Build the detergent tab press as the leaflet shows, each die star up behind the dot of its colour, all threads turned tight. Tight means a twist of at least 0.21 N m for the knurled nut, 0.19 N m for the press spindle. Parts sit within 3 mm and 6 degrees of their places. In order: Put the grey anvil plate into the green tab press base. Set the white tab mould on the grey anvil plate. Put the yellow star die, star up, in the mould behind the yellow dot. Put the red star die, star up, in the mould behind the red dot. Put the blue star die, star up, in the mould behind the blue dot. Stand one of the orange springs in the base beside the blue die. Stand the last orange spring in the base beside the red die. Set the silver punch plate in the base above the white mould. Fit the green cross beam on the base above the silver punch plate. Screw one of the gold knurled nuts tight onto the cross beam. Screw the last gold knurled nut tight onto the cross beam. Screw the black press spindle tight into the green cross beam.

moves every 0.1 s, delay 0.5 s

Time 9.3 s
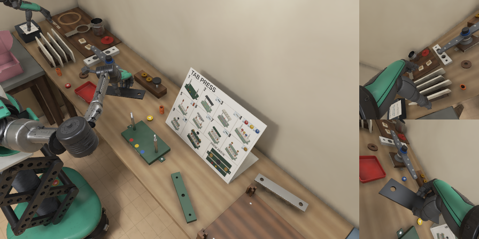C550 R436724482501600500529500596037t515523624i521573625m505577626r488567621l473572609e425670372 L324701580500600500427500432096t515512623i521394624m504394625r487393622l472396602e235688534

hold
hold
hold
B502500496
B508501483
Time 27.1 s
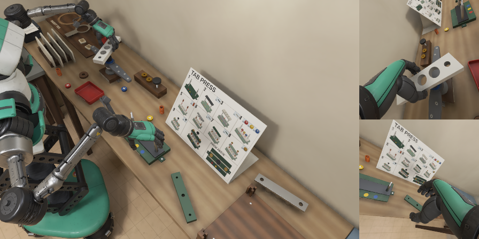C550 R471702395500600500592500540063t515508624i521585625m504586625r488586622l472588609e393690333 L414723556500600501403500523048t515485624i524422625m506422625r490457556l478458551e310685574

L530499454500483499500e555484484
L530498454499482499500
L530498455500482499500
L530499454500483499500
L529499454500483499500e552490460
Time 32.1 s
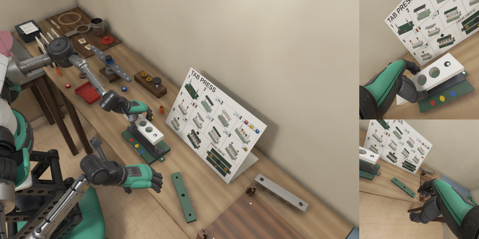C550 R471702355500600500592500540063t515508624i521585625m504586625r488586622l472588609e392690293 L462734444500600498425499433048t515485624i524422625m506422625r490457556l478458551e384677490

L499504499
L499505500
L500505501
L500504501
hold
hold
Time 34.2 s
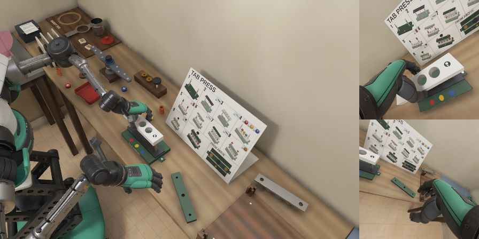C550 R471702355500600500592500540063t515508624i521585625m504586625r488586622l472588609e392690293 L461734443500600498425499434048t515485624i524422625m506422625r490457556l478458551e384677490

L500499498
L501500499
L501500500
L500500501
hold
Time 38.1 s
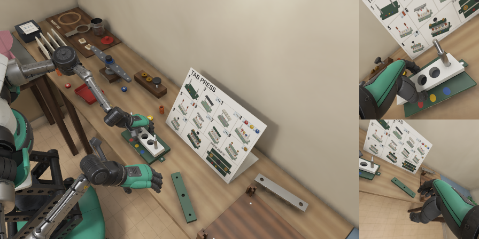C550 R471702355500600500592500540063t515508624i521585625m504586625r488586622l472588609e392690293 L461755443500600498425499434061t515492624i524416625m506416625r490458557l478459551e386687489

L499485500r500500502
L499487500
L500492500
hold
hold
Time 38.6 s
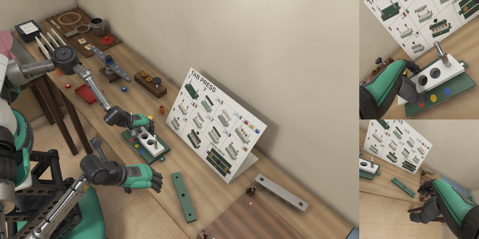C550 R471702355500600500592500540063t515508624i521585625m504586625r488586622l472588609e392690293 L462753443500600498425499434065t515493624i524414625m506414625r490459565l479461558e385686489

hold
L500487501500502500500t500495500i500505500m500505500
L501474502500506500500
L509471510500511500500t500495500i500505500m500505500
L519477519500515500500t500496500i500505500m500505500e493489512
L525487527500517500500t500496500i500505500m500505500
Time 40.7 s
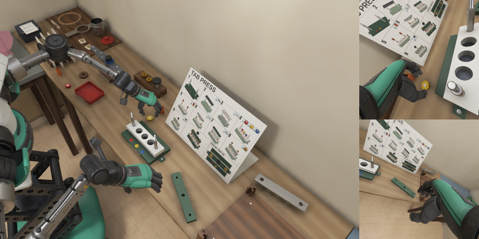C550 R471702355500600500592500540063t515508624i521585625m504586625r488586622l472588609e392690293 L466756476500600500400500506045t515483624i524423625m506423625r490460566l478461560e367691516

L503515501
L502515500
L500513499
L500510500
L500507500
L499506500
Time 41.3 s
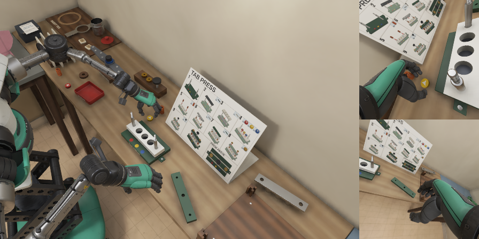C550 R471702355500600500592500540063t515508624i521585625m504586625r488586622l472588609e392690293 L466758476500600499400500508045t515483624i524423625m506423625r490460566l478461560e367693515

hold
hold
L500502500
L499498500t500497500i500502500m500502500
L499497500t500495500i500505500m500505500
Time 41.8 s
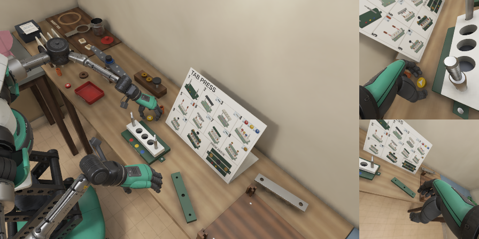C550 R471701355500600500592500540063t515508624i521585625m504586625r488586622l472588609e392690293 L466763476500600499400500508046t515484624i524423625m506423625r490460566l478461560e368695515

Lt500495500
Lt500496500i500505500m500505500
L500499500t500496500i500505500m500504500
Lt500496500m500504500
Lt500496500i500505500m500504500
Lt500496500i500505500m500504500
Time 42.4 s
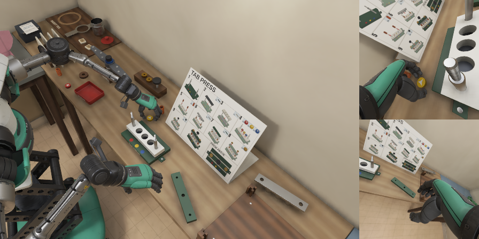C550 R471702355500600500592500540063t515508624i521585625m504586625r488586622l472588609e392690293 L466762476500600499400500508037t515480624i524427625m506427625r490460566l478461560e367694515

Lt500496500i500505500m500504500
Lt500501500i500499500m500505500
Lt500498500i500501500m500501500
Lt501492498i499504499m500501499r500500499l501500499
Lt501487497i499506498m500503498r500500497l501500497
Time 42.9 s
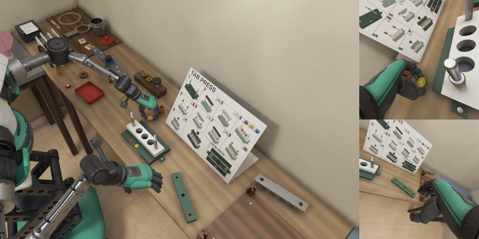C550 R471702355500600500592500540063t515508624i521585625m504586625r488586622l472588609e392690293 L466762476500600499400500508026t515474624i524434625m506433625r490460566l478461560e367694515

Lt501490498i499505499
Lt501490498i499506499r500500497l501500497
Lr500500497l500500497
Li499506498r500500497
Lt501489497m500504498r500500497l500500498
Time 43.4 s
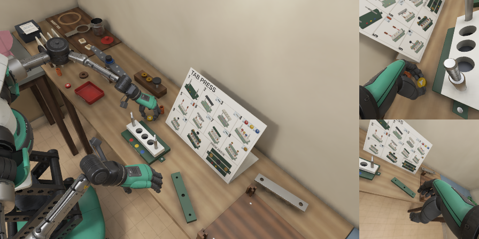C550 R471702355500600500592500540063t515508624i521585625m504586625r488586622l472588609e392690293 L466762476500600499400500508024t515473624i524435625m506435625r490460565l479461559e367694515

Lr500500497l500499498
L500497500l500499498e501495500
L500486500500496500500t501489497i499507498r500499498l500499498
L500473500500492500500t501488497m500505499l500499498
L499460498500488500500
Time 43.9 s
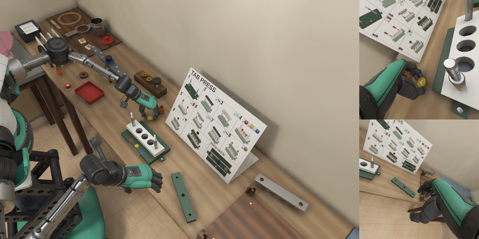C550 R471702355500600500592500540063t515508624i521585625m504586625r488586622l472588609e392690293 L466762476500600499400500508023t515473624i524435625m506435625r490460560l479461554e367694515

L499453495500485500500r499499499l500499499e504477496
L499457485500483500500t501487497m499506498e509476490
L498468474500482501500t501486497i499508498r499499499e514480484
L497480464501482501500r500498499e518484478
L497488458501481500500
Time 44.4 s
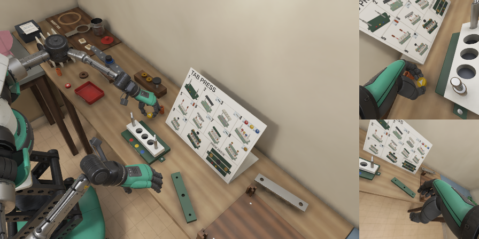C550 R471702355500600500592500540063t515508624i521585625m504586625r488586622l472588609e392690293 L466752476500600499400500497023t515473624i524435625m507435625r491459557l478459551e367689515

L496495454500481500500
L496501453500482500500
L497509456500482500500
L497517463500483500500e520506463
L498524478500487500500e513508474
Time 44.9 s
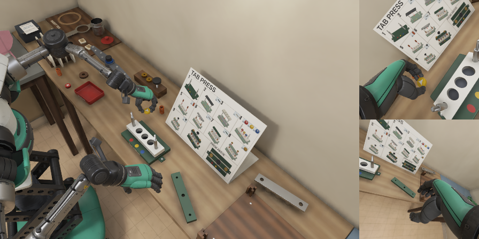C550 R471702355500600500592500540063t515508624i521585625m504586625r488586622l472588609e392690293 L465736461500600500407500464022t515473624i524435625m506435625r490457556l478458551e375679506

L499524493500492500500
L500516500
hold
hold
L499499500
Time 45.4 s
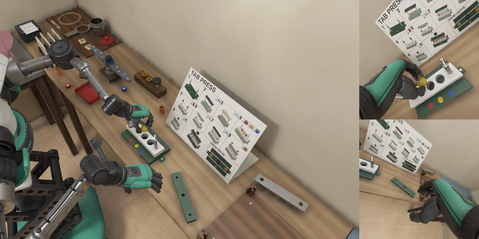C550 R471702355500600500592500540063t515508624i521585625m504586625r488586622l472588609e392690293 L463743441500600500422500437022t515472624i524435625m506435625r490457556l478458551e386681488

L499500500
L499505501
L499511502
L499512503
L500509502
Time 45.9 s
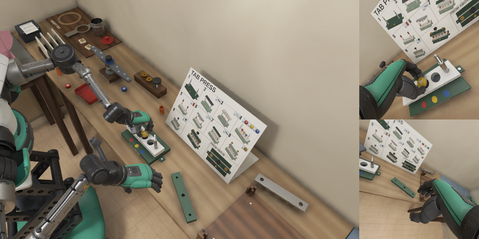C550 R471702355500600500592500540063t515508624i521585625m504586625r488586622l472588609e392690293 L463747441500600500424500435022t515472624i524435625m506435625r490457556l478458551e386683487

L500506501
hold
hold
L500501501
L500497501
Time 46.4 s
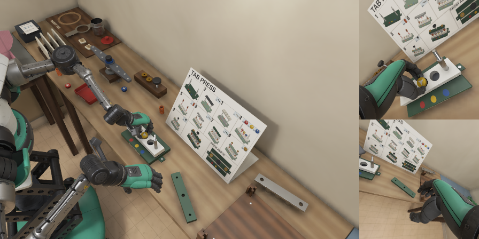C550 R471702355500600500592500540063t515508624i521585625m504586625r488586622l472588609e392690293 L463750441500600500424500435022t515473624i524435625m506436625r490457556l478458551e386685487

L500496501
hold
hold
hold
L500503499
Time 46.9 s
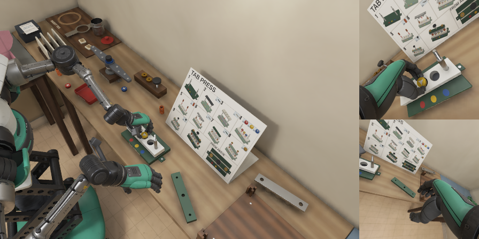C550 R471702355500600500592500540063t515508624i521585625m504586625r488586622l472588609e392690293 L463750442500600500424499435022t515473624i524435625m506436625r490457556l478458551e386685487

L500506498
hold
hold
hold
hold
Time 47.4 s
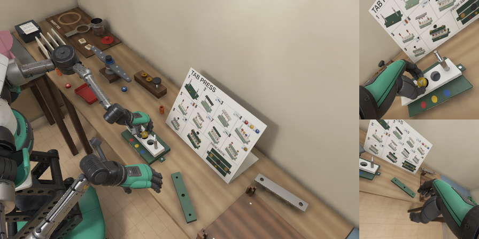C550 R471702355500600500592500540063t515508624i521585625m504586625r488586622l472588609e392690293 L463750442500600500424500435022t515473624i524435625m506436625r490457556l478458551e386685487

L499500500
L499497500
L500496500
hold
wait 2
L500503499
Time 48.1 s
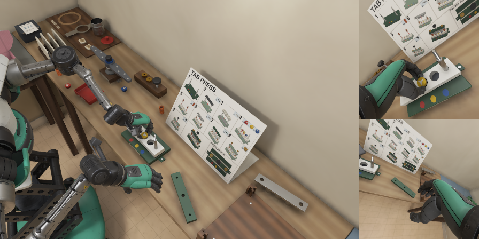C550 R471702355500600500592500540063t515508624i521585625m504586625r488586622l472588609e392690293 L463750441500600500424500435022t515472624i524435625m506436625r490457556l478458551e386685487

L500506499
L499505499
hold
hold
Lt502490497i499507498m501504498
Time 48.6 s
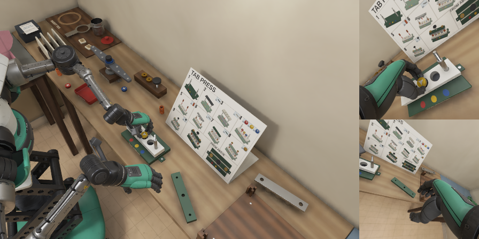C550 R471702355500600500592500540063t515508624i521585625m504586625r488586622l472588609e392690293 L463750441500600500424500435022t515472624i524435625m506435625r490457556l478458551e386685487

Lt501497499i499502499m500501499
Lt500501500i500499500m500499500
Lt500501500i500499500
Lt500502500i500498500m500499500
Lt500503500i500498500m500498500
Lt500507500i500494500m500494500r500501501l500501501
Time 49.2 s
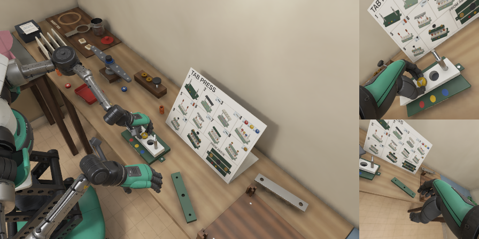C550 R471702355500600500592500540063t515508624i521585625m504586625r488586622l472588609e392690293 L463750441500600500424500435022t514472624i524435625m506435625r490457556l478458551e386686487

Lt500508501i500493500m500493500r500501502
Lt501508501i499493500m500493500r500502506l501502505
L500502500t501504500i499495500r500501504l501501503
L500501501t501500500i499495501m501497501r500501507l501501506
L500495501t500498500e500494499
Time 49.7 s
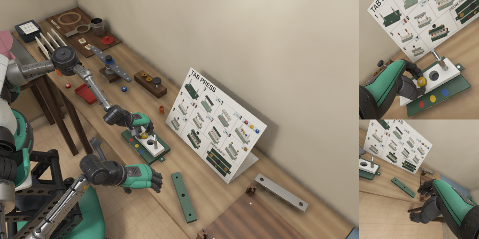C550 R471702355500600500592500540063t515508624i521585625m504586625r488586622l472588609e392690293 L463750441500600500424500435026t514474624i524432625m506432625r490457556l478458551e386686487

L500489501i500498501r500501503l500501504
L500485500i501502500m500501500r500500502
L499487500i501503500m500502500r500500501l500500501
L500492500m500503500
L500497500i500502500
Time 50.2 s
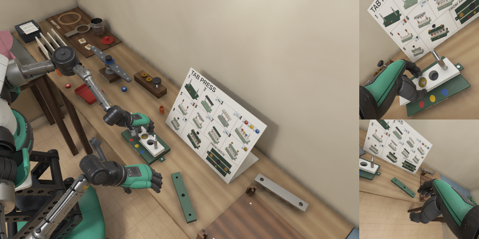C550 R471702355500600500592500540063t515508624i521585625m504586625r488586622l472588609e392690293 L463750441500600500424500435041t515481624i523425625m506425625r490459563l479461557e386685487

hold
hold
Ri500501500
Rt500496501i501506501m500503501r500494499l500499500
Rt500488501i502512501m501510501r500472488l502482500
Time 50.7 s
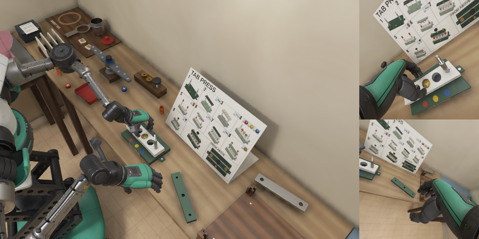C550 R471702355500600500592500540063t515508624i521585625m504586625r488586622l472588609e392690293 L463745441500600500424500435038t515480624i524426626m507427626r490460566l478461560e386682487

Rt500483499i503517499m502516500r501460469l506458487
Rt500485498i502511499m502516499r502466454l506454463
Ri501507498m501511499r502483459l504474453
Rr501495481l501493469
Rr501499495
Rr500500498l501500498
Rr500500498l501500498 L500492500
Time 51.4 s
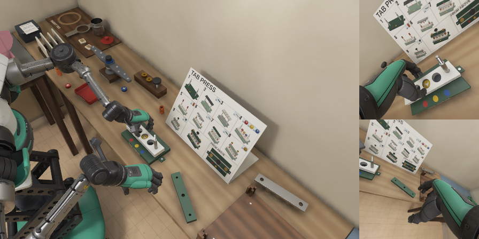C550 R471702355500600500592500540091t515494624i523602626m506599626r489549599l477554603e392690293 L463745441500600500424500435037t515480624i524427626m507427626r490460566l478461560e386682487

Rr500500498 L500479500
Rr500500498 L496467505500501500500
Rl500500499 L489461514500503500500e489480518
L481463525500504500500e481479530
Rl500501499 L474471535500503500500e474484539
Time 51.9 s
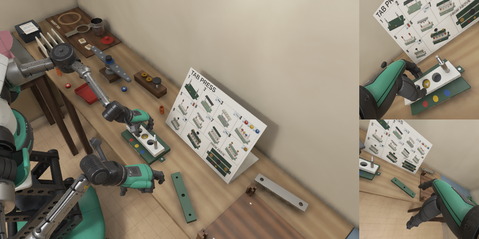C550 R471702355500600500592500540096t515488623i524603625m506606625r490540569l479538563e392690293 L463744441500600500424500435037t515480624i524427626m507427626r490460566l478461560e386682487

L470479541500503501500e469489542
L469485543500504501500e465493542
L469486543500504501500e462495540
Rl500500499 L467489544500503501500e459501537
L468489544500503500500e455501534
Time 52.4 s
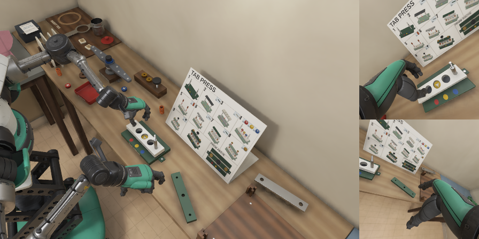C550 R471702355500600500592500540096t515488623i524603625m506606625r490540567l479538561e392690293 L457727448501600500421500438037t515480624i524427626m507427626r490460566l478461560e378673499

L468490544500503501500e453504531
L468490543500503501500e452505526
L468490543500503501500e450506522
L468490543501503501500e450508518
L468490543501503501500e450511514
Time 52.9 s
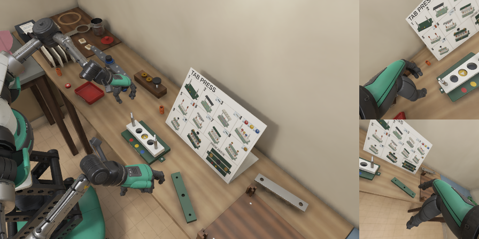C550 R471702355500600500592500540096t515488623i524603625m506606625r490540567l479539560e392690293 L441719472500600499418500443037t515480624i524427626m507427626r490460566l478461560e357671521

L468488544500503500500e447511510
L468490544500503500500
L468489543500503501500
L469490543500503501500
L469489543500503500500
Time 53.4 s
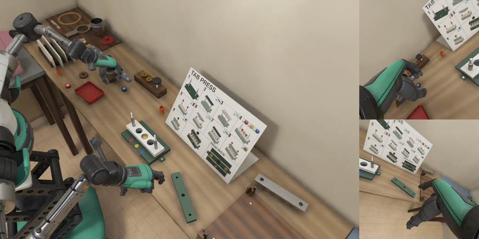C550 R471701355500600500592500540096t515488623i524603625m506606625r490540567l479539559e392690293 L424714495500600500414500448037t515480624i524427626m507427626r490460566l478461560e330675532

L468489543500504500500
L468490543500504501500
L469490543500503501500
L472491538500502501500
L478492530501502500500
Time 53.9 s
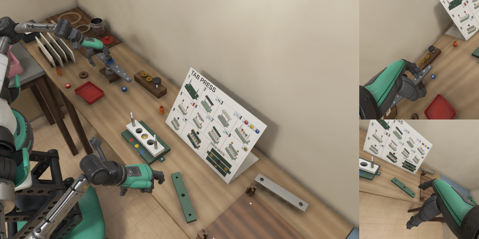C550 R471702355500600500592500540096t515488623i524603625m506606625r490540567l479539559e392690293 L407708519500600500411500453037t515480624i524427626m507427626r490460566l478461560e304683533

L486495519501502500500
L494498508
hold
hold
hold
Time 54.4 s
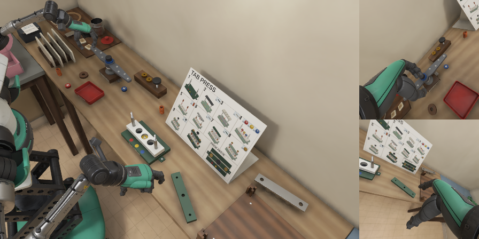C550 R471702355500600500592500540096t515488623i524603625m506606625r490540567l479539559e392690293 L391703541500600499409500459037t515480624i524427626m507427626r490460566l478461560e290688530

hold
R500499501
R502499505
R504498510499501500500
R505498516498501501500
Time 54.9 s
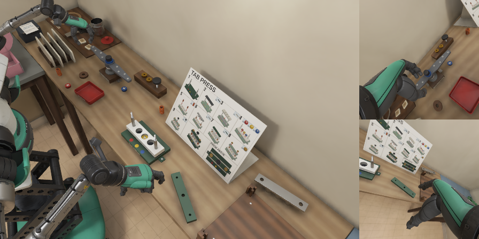C550 R471702355500600500592500540096t515488623i524603625m506606625r490540567l479539559e392690293 L388702545500600500408500460037t515480624i524427626m507427626r490460566l478461560e289689529

R506497522498501501500
R507497528498501501500
R508497533497501501500
R508498539497502500500
R506499546497502500500
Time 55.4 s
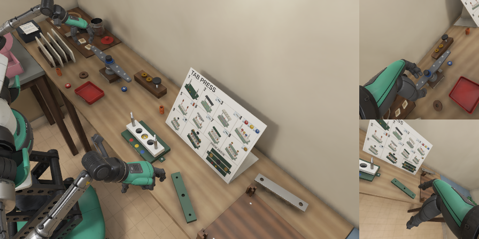C550 R472701359499600498592501539096t515488623i524603625m506606625r490540567l479539559e395687295 L388702545500600500408500460037t515480624i524427626m507427626r490460566l478461560e289689529

R504501552497502500500
R502503557497502500500
R498505562498501499500
R494507566498501499500
R489510569499501499500
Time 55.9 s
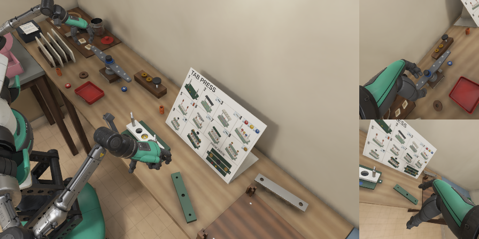C550 R476700378498600493593505536096t515488623i524603625m506606625r490540567l479539559e409678305 L388702545500600500408500460037t515480624i524427626m507427626r490460566l478461560e289689529

R483513571500501498500
R477515572
R472517571501500498500
R467519569
R462519566502499499500
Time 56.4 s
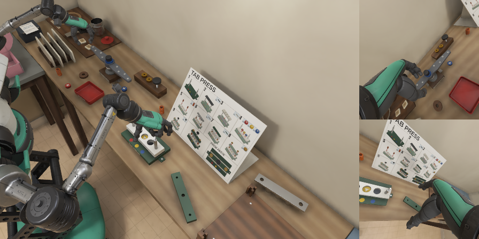C550 R475704411498599488594506533096t515488623i524603625m506606625r490540567l479539559e425670329 L388702545500600500408500460037t515480624i524427626m507427626r490460566l478461560e289689529

R459519562503499499500
R456520556504499499500e496503550
R455519550504499500500
R456517544504499500500
R457515539504499500500
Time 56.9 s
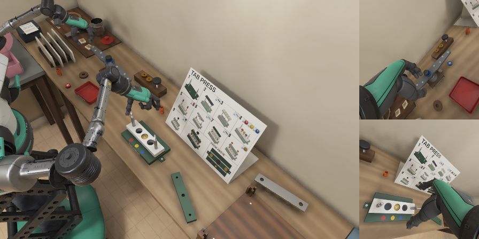C550 R460713449500599489594503533096t515488623i524603625m506606625r490540567l479539559e432670360 L388702545500600500408500460037t515480624i524427626m507427626r490460566l478461560e289689529

R460513532504499500500
R465511526503499501500
R471509520502499501500
R478507515502499501500
R485504509
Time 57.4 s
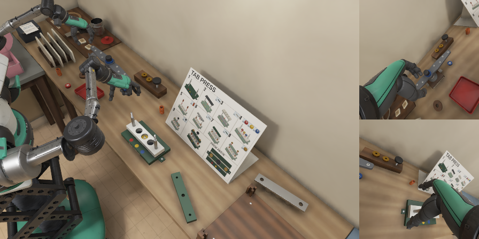C550 R436723476501600496594501535096t515488623i524603625m506606625r490540567l479539559e428673385 L388702545500600500408500460037t515480624i524427626m507427626r490460566l478461560e289689529

R492502504501499500500
hold
hold
hold
hold
